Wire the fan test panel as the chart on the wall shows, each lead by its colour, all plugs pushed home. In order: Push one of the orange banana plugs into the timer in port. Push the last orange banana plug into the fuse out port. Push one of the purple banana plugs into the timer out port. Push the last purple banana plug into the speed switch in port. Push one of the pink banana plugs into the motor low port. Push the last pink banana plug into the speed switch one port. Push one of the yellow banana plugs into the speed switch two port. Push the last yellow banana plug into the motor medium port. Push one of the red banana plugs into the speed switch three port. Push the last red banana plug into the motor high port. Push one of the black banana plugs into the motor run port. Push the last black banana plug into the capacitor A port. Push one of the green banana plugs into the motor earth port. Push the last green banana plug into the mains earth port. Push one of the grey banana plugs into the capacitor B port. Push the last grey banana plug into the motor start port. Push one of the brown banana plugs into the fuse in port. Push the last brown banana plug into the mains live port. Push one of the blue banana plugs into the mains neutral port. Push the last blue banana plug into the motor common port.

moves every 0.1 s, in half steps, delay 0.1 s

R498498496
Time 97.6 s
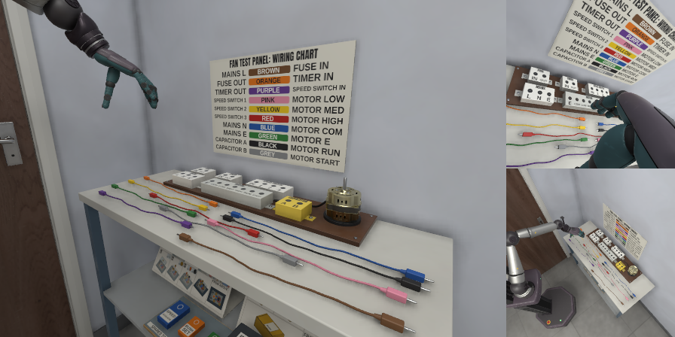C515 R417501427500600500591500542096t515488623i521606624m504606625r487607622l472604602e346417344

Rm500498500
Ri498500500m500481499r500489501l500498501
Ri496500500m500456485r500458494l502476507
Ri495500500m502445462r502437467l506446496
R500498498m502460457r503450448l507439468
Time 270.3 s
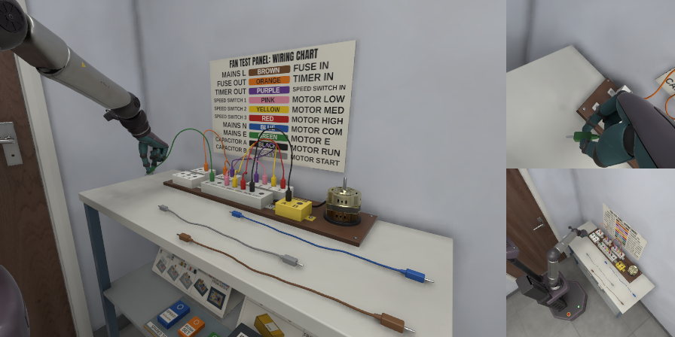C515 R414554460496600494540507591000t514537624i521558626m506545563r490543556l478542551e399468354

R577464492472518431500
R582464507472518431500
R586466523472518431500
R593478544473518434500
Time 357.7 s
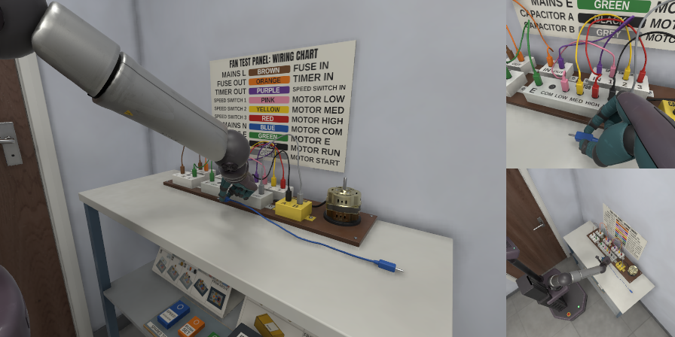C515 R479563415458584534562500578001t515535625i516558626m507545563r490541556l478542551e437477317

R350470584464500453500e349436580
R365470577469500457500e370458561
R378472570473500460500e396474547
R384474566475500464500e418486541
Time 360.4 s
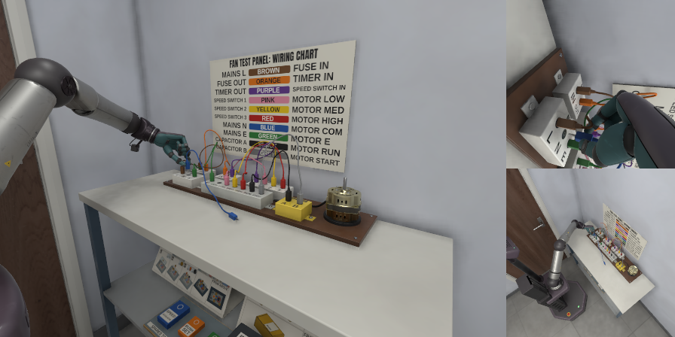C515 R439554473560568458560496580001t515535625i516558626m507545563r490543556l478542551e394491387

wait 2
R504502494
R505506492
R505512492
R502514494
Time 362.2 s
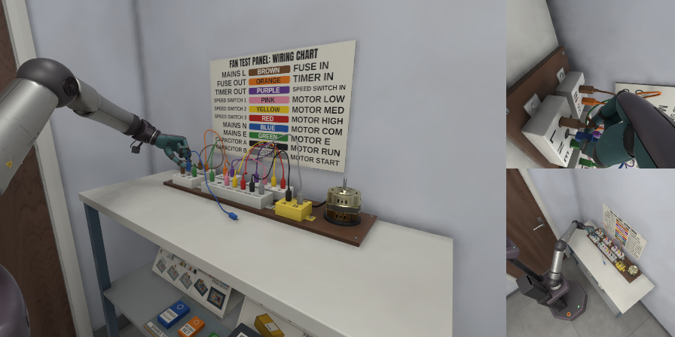C515 R440555472560568458560496580001t515536624i516558626m507545563r490543556l478542551e395491386

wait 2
R502498498
R504500498
R504504498
R502510496
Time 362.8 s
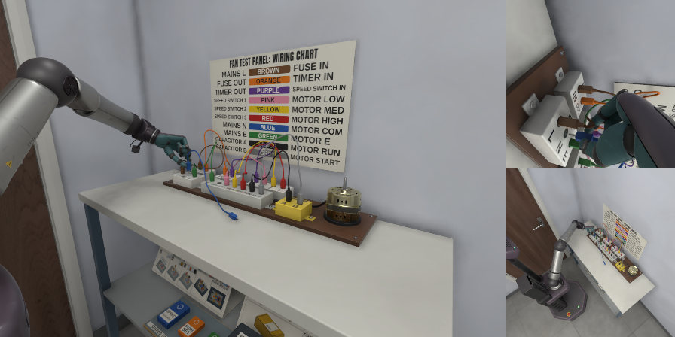C515 R440555473560568458560496580001t515536624i516558626m507545563r490543556l478542551e395491386

R500514496
R500514496
R500512498
hold
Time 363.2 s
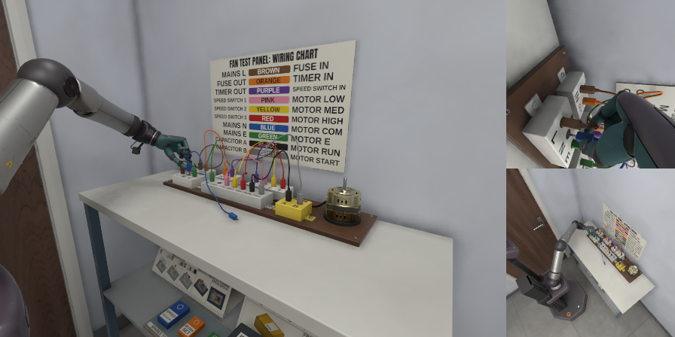C515 R440556473560568458560495580001t514536624i516558626m507545563r490543556l478542551e395491387

hold
hold
R501498494
R501488494
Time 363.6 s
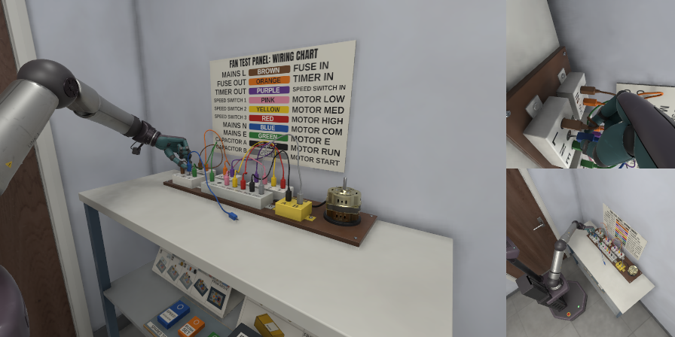C515 R440556473561568458560495580000t513536624i516558626m507545563r490543556l478542551e395491387

hold
R502490496
hold
hold
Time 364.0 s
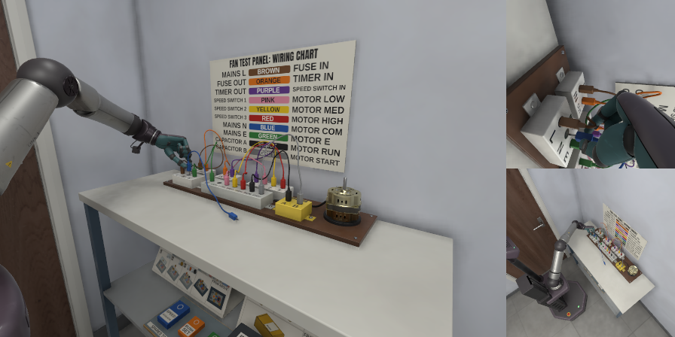C515 R440555472560568458560496580001t515536624i516558626m507545563r490543556l478542551e395491386

hold
R494498498
R492498499
R492502499
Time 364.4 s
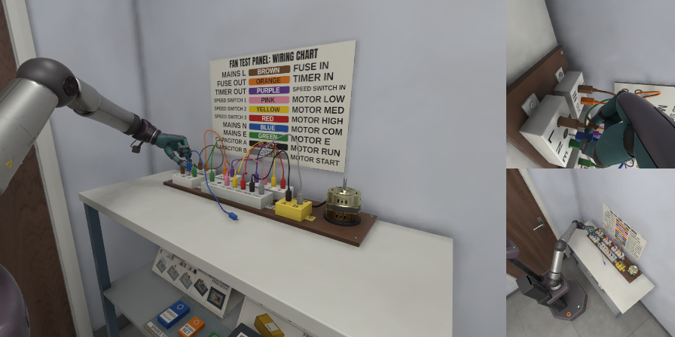C515 R440555473560568458560496580001t515536624i516558626m507545563r490543556l478542551e395491386

R496508498
R500514498
R500514498
R500510498
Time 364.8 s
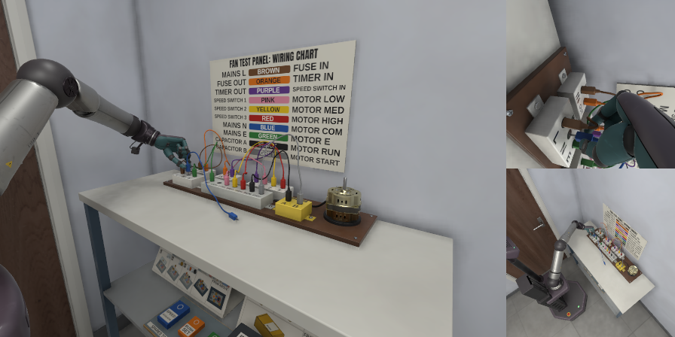C515 R439556473560568458561496579001t515536624i516558626m507545563r490543556l478542551e394491387

hold
hold
hold
R502508494t503520492i504479491r500500501
R502512494t504530486i506470485
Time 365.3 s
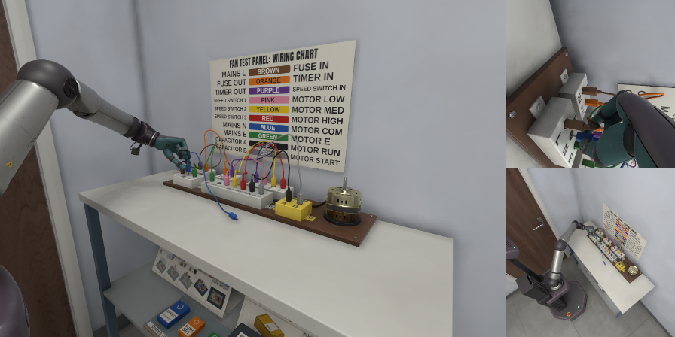C515 R439557473560568458560496580001t514536624i516558626m507545563r490543556l478542551e394491387

Ri506469485
Rt505530486i506469484r500500499
R502506494
hold
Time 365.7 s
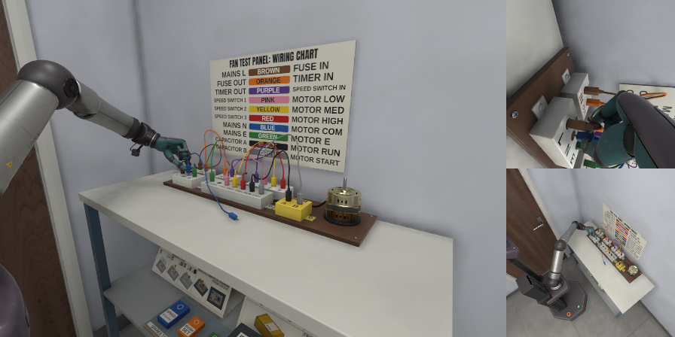C515 R439558473560568458560495580000t514537624i516558626m507545563r490543556l478542551e394492387

hold
hold
R501510494
R501514492
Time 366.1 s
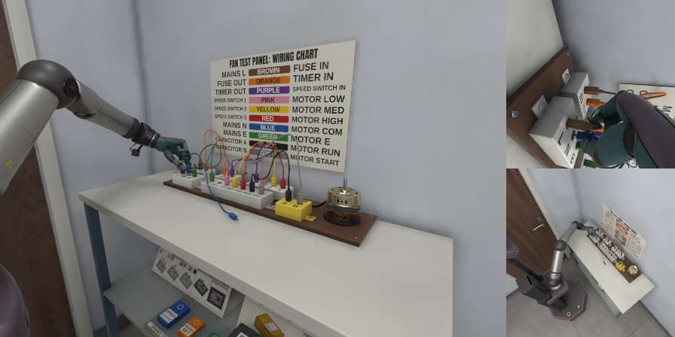C515 R439558473560568458560495580000t514537624i516558626m507545563r490543556l478542551e394491387

R501520492
R499522492
R499526492498500502500
R501526492
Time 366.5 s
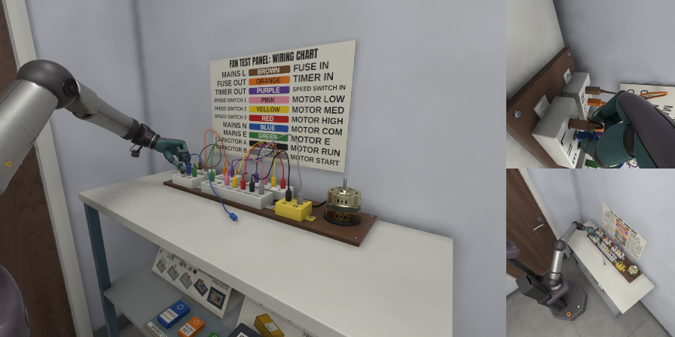C515 R439559473561568459560495580000t513538624i516558626m507545563r490543556l478542551e394492387

R501526492
hold
hold
R501508494t505526488i505471486r500500501
R500498496t504512495i503485494m500499505r500498503l501499503
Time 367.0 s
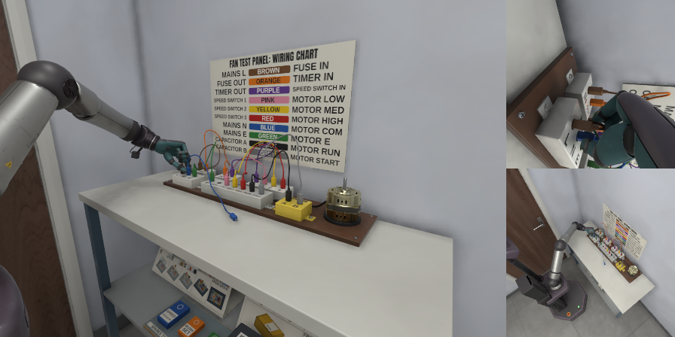C515 R439560473561568459560495580000t513538624i516558626m507545563r490543556l478542551e394492388

R500494498t503496500i500501499m500497507r500498505l501498507
R498490498t501491501i498507500m500499506r500498508l500499505
R490476499t501490501i498508500m499500505l500499503
R482458500i499507500m499500505r500500504l500500502
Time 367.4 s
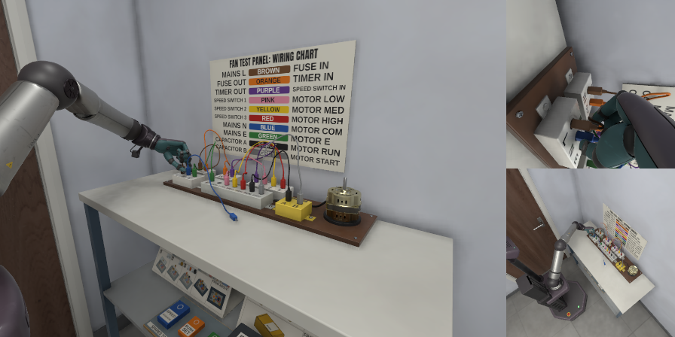C515 R439559473560568458560496580003t515534624i516561625m507542568r490540562l479540556e394492388

R470438501t500498500i500503500m499500505r500500502
R460428493500502500500i500500499l500500502
R456450454500506500500i500499500m500501501
R465482413498514502500i500499500e492452451
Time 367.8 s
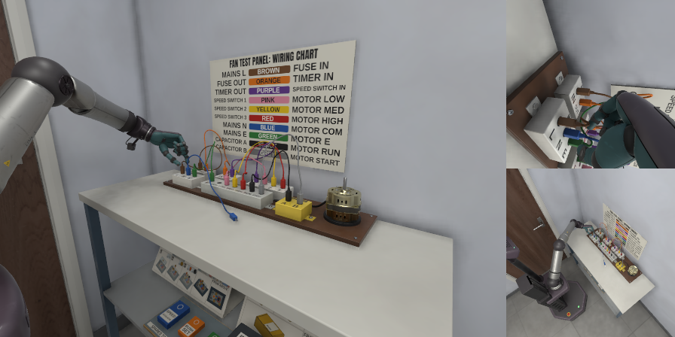C515 R435551473560568458560496580013t515527624i515567625m506543574r490540566l479540559e392490386

R500512384498518502500e505446442
R541524375498520502500e519452441
R578524380498522502500
R602518388498522502500
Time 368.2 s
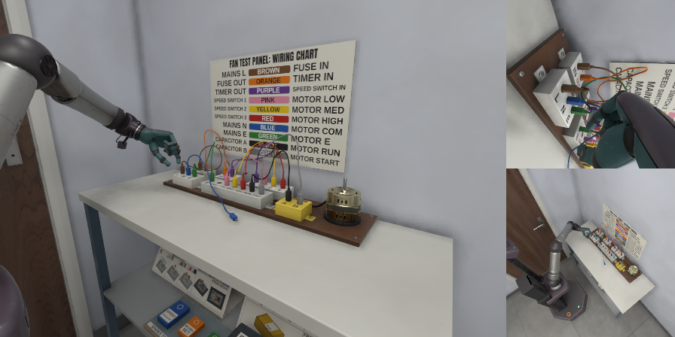C515 R433550457556568452567497574012t515528624i515566625m506543574r490540566l478540559e392481377

R611514393498522502500
R615512395498520502500
R617510395498520500500
R617510395498520500500
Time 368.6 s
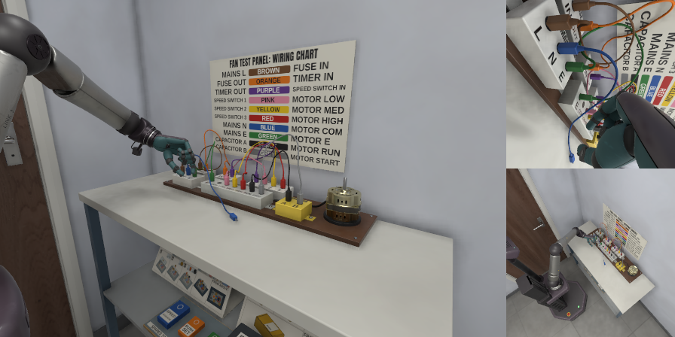C515 R451553438549568445576499565012t515528624i515566625m506543574r490540566l478540559e397476368

R617510397498520500500
R617512397498520502500
R615518397500520502500e540498479
R609526403500520502500e541502487
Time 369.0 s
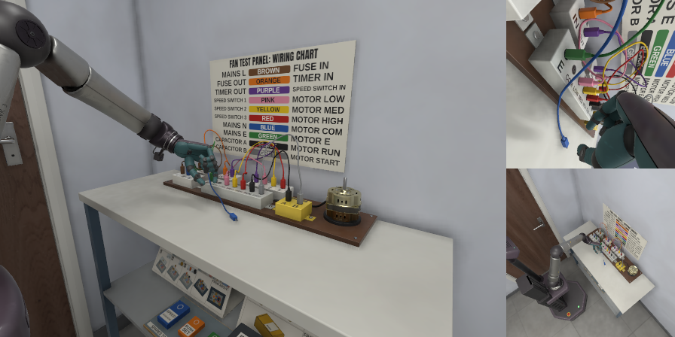C515 R470555421542567439583500556012t515528624i515566625m506543574r490540566l478540559e402473363

R583546425500514500500e538512503
R552562452500510500500
R524566476
R509558489
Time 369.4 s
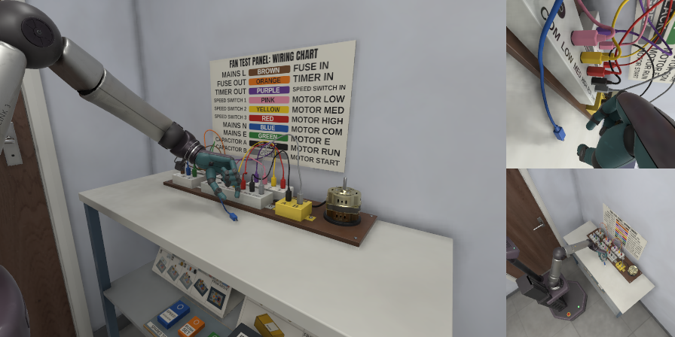C515 R486562408535567435588500548012t515528624i515566625m506543574r490540566l478540559e408475363

R502544494
R500530496
R500516498
hold
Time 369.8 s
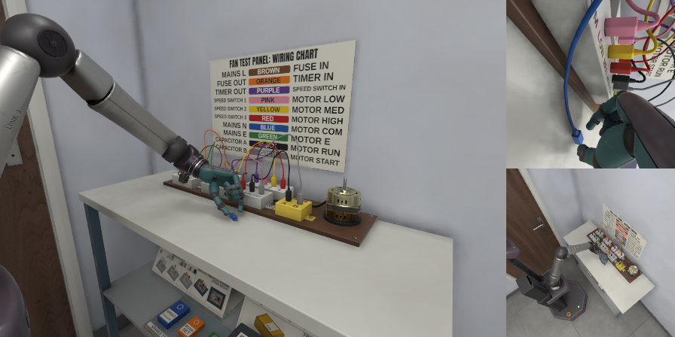C515 R487570407535567434588500547012t515528624i515566625m506543574r490540566l478540559e410478366

hold
R500500498
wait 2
R498504498500498500500t500505500i500495500
R496508498
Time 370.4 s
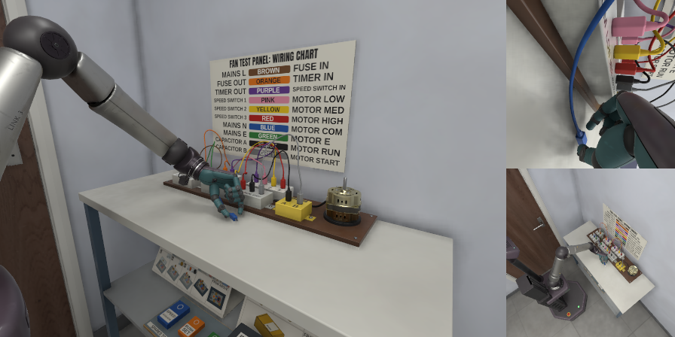C515 R487572407535567435588500547012t515528624i515566625m506543574r490540566l478540559e410478367

Rt500505500i500495500
R498504498t500504500i500495500
R500502496t500504500i501495500
Rt500504500i501494500
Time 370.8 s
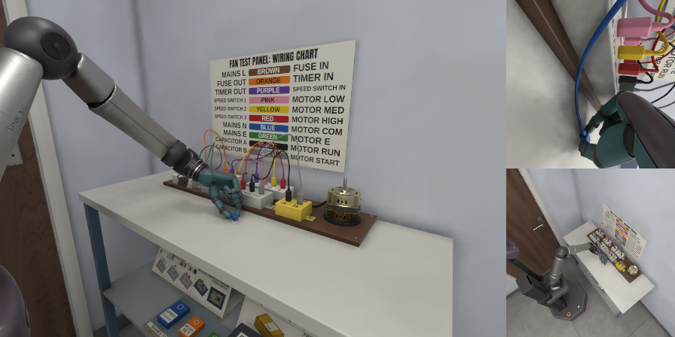C515 R486573407535567435588500548003t515534624i516560626m506543574r490540566l478540559e410478367

Rt500502499i500497499
R500496498t501506498i501493497m500500499r500500499l501500499
R498488500t502511496i502489495m500500497r500500497l501500497
R498478504t501513496i502488496
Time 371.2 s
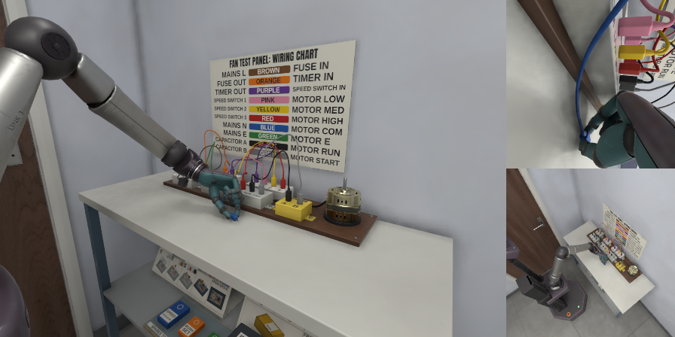C515 R486573407535567435588500548002t515534624i516558626m506543574r490540566l479540559e410478367

R495464508m500500497r500500497l500500497
R493456509t501512496m500500497r500500497l500500498
R496462506m500500497r500500497l500500498
Rm500500497r500500497l500501498
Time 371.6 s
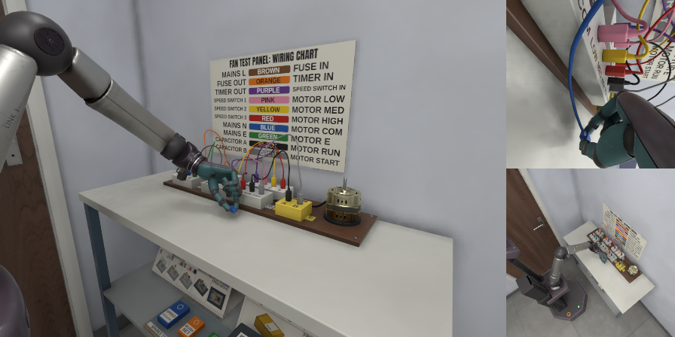C515 R486567408535567435588500548000t515535624i516558625m506544570r490540561l479540555e409477366

hold
Rm500500497r500501497l500501498
hold
Rm500500497l500501498
R496494502506496504500m500500497r499501499
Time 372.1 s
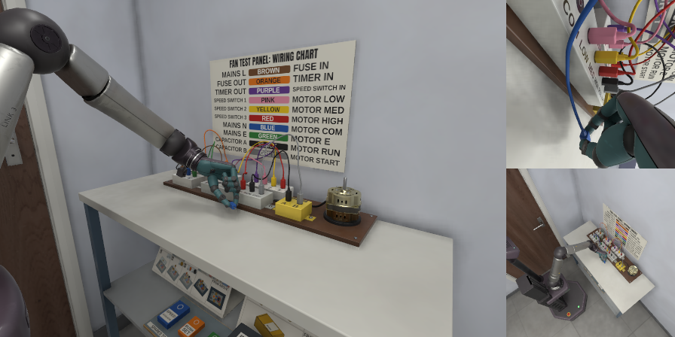C515 R486565408535567435588500548000t515535624i516558626m506544566r491541558l478541552e409476365

R489486509515492515500
R483476517526484530500
R476466524536478543500t502511497m500501499r500501499
R474460528542474552500
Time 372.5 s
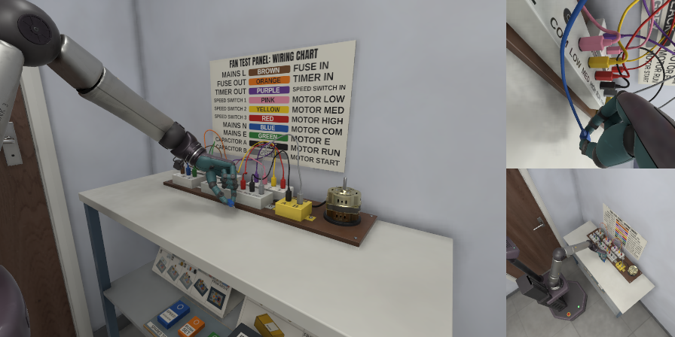C515 R483564411531576443585505553000t515535624i516558626m506544563r490541557l478542551e408473360

R473456532548474554500
R473456534548472554500
R473456534550472554500
R473458534550472554500
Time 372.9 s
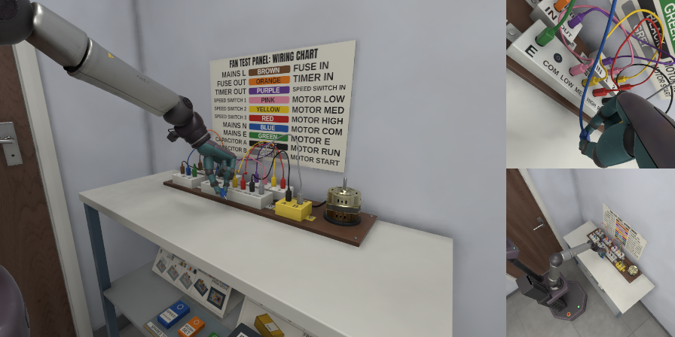C515 R478558417511594468572515568001t515535624i516558626m506545563r490542556l478542551e410468346

R475458534549472556500e558506435
R477460536549472556500
R477462536549472556500
R484462549549472556500
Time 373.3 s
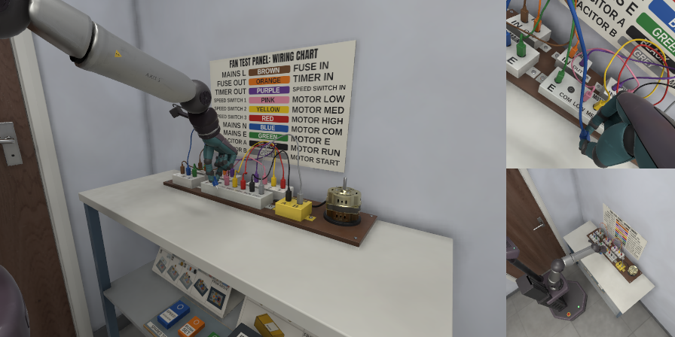C515 R472552424482598494555515582001t515535624i516558626m506545563r490542556l478542551e418468336

R496462566551472557500
R515470584549472556500
R532482599546474554500
R533506589536478543500
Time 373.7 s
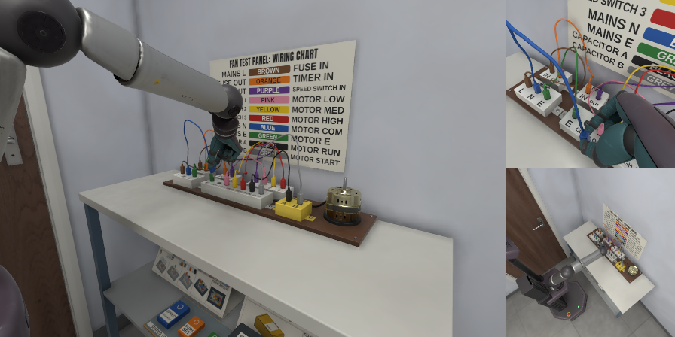C515 R471546437452586515537505593001t515535624i516558626m506545563r490542556l478542551e436478331

R523534562524486528500
R510550529513494515500
R501548508
R498534502
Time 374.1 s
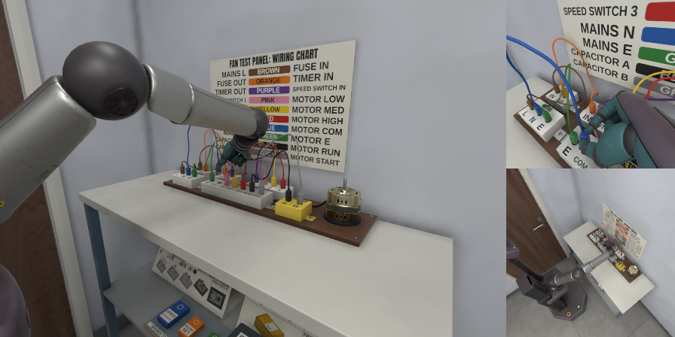C515 R474550447437575521529498596001t515535624i516558626m506545563r490542556l478542551e452494338

R498518500
hold
R498502498t501512496i502487496r500501500
hold
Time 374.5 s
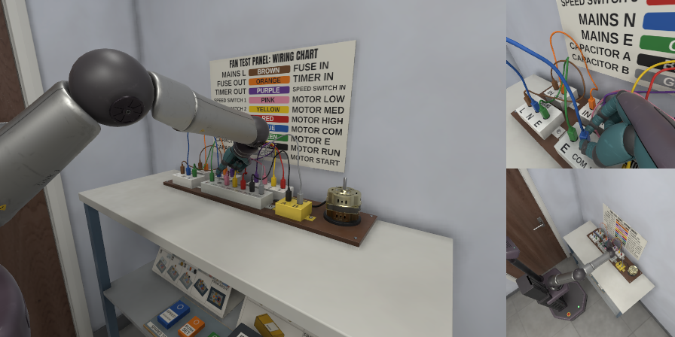C515 R474554448437574521529498596001t515535624i516558626m506545563r490542556l478542551e454496338

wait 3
R498498500
hold
hold
R498502500
R498506500
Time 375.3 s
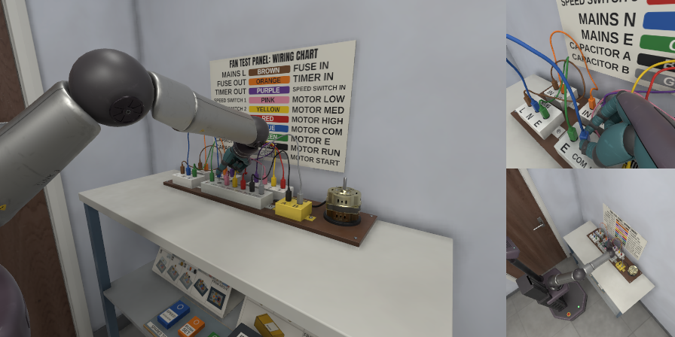C515 R474554448437574521529498596001t515535624i516558626m506545563r490543556l478542551e454496338

R498510500
R498514500
R498514498
R498514498
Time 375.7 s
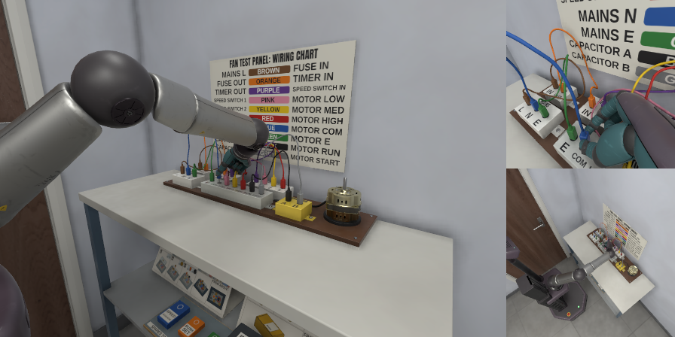C515 R474555448437574521529498596001t515535624i516558626m506545563r490543556l478542551e455497338

R498510498
hold
hold
R498506498
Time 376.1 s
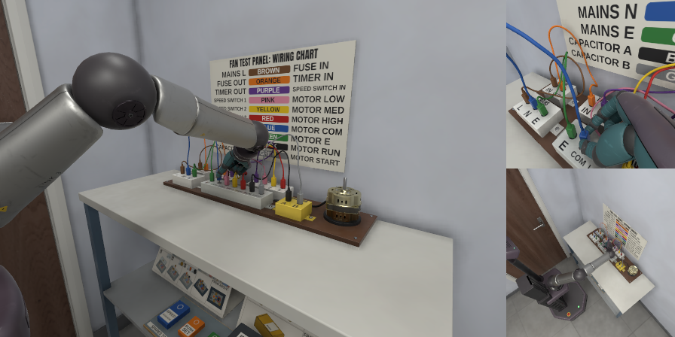C515 R474556448437575521529497596001t516535624i516558626m506545563r490543556l478542551e455497338

hold
hold
R498494498
R496484498
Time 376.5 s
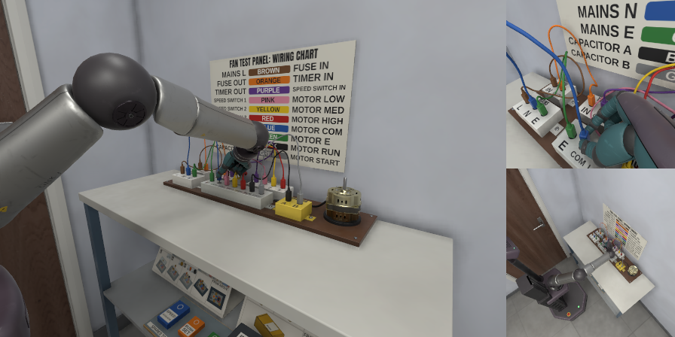C515 R474557448437575521529497596001t516535624i516558626m506545563r490543556l478542551e455497338

R496482498
hold
hold
hold
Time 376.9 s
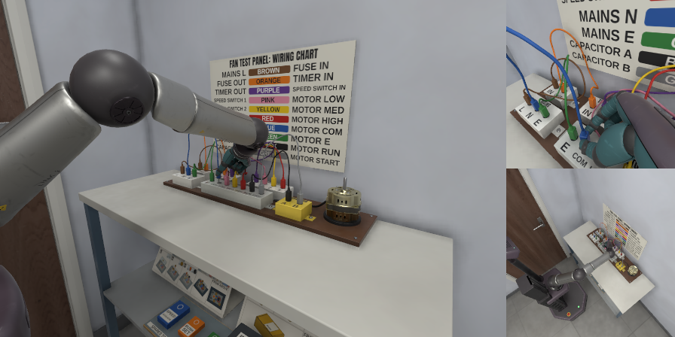C515 R474555448437575521529498596001t515535624i516558626m506545563r490543556l478542551e454496338

R500498500
hold
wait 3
R498504498
R498510498
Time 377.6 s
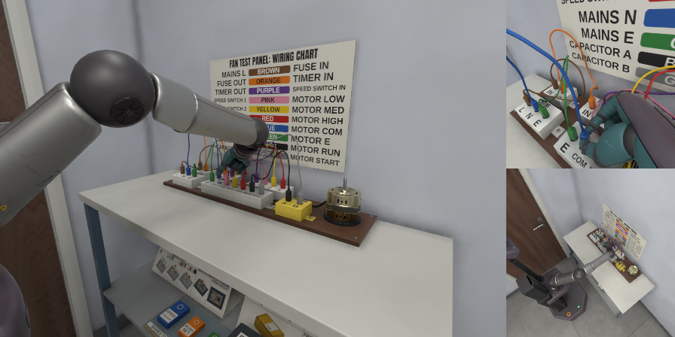C515 R474555448437574521529498596001t515535624i516558626m506545563r490543556l478542551e454497338

R500514498
R500514498
hold
R498508498
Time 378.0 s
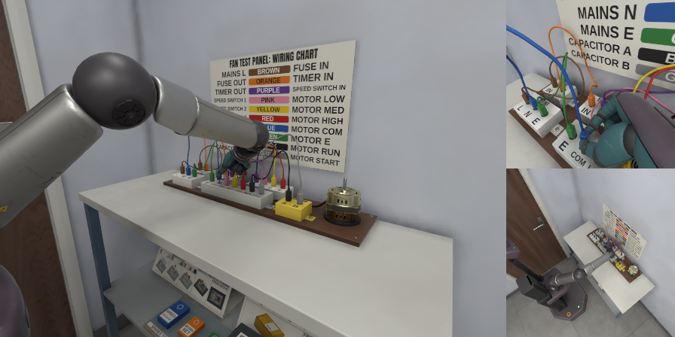C515 R474556448437574521529497596001t515535624i516558626m506545563r490543556l478542551e455497338

hold
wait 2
R496508498t502520493i504479491m500500501
R496512498t503530487i506470485
Rt503531486i506470484
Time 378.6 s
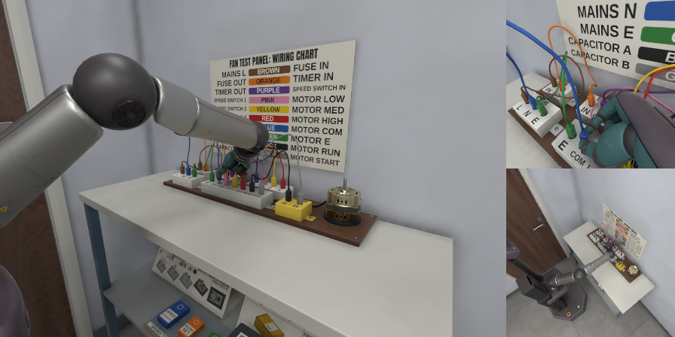C515 R474557448437575521529497596000t516536624i516557626m506545563r490543556l478542551e455497338

Ri506470484
hold
Rm500500499
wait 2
R496512496
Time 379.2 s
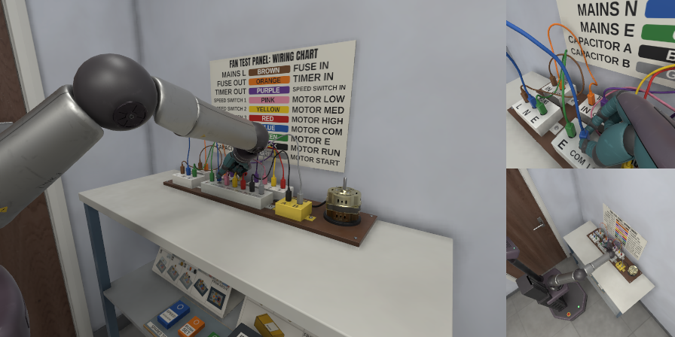C515 R474557448437575521529497596000t516536624i516557626m506545563r490543556l478542551e455498338

R497516494
R497522494
R496524496
R496528496
